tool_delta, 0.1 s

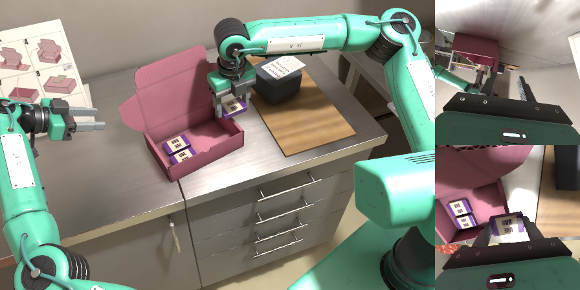R 10 667 693, -1 100 3, 89 -1 46, 69. L -336 652 648, 74 50 46, -53 0 85, 48. Base. Camera 786, -3 76 64, 100 4 0

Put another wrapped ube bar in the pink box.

R528447514501502495498 L500500500
